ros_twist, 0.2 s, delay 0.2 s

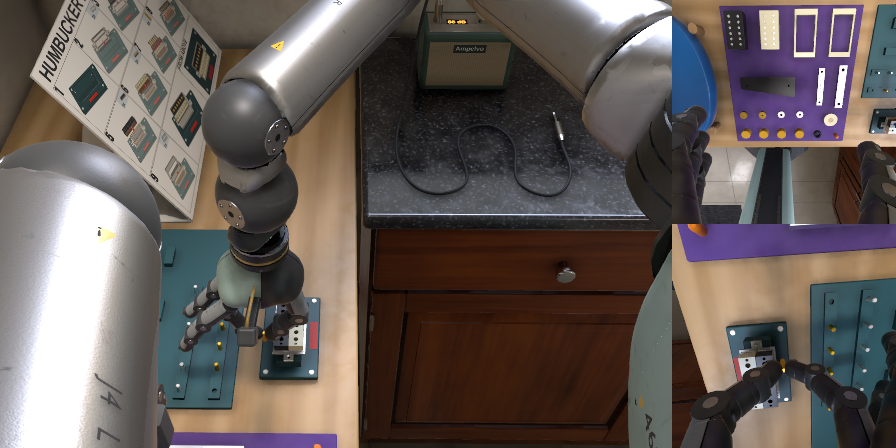R 444 -296 64, 5 1 -100, 99 9 5, 1, tips 0 -10 145, 23 87 140, 0 8 146, -23 89 140. L 485 -27 256, 0 0 -100, 0 -100 0, 126, tips 0 76 145, 23 -74 147, 0 -74 147, -23 -74 147. Base. Camera 311 150 769, 7 -66 -75, -100 -10 0

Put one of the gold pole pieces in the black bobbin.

right_twist: {linear: {x: -0.042, y: -0.014, z: -0.006}, angular: {x: -0.03, y: 0.08, z: 0.00}}
right_gripper: {position: 0.000}
right_thumb: {thumb_x: 0.000, thumb_y: 0.000, thumb_z: 0.000}
right_index: {index_x: 0.000, index_y: 0.000, index_z: 0.000}
right_middle: {middle_x: 0.000, middle_y: 0.000, middle_z: 0.000}
right_ring: {ring_x: 0.000, ring_y: 0.000, ring_z: 0.000}
left_twist: {linear: {x: 0.000, y: 0.000, z: 0.000}, angular: {x: 0.00, y: 0.00, z: 0.00}}
left_gripper: {position: 0.126}
left_thumb: {thumb_x: 0.000, thumb_y: 0.000, thumb_z: 0.000}
left_index: {index_x: 0.000, index_y: 0.000, index_z: 0.000}
left_middle: {middle_x: 0.000, middle_y: 0.000, middle_z: 0.000}
left_ring: {ring_x: 0.000, ring_y: 0.000, ring_z: 0.000}
cmd_vel: {linear: {x: 0.000, y: 0.000}, angular: {z: 0.00}}
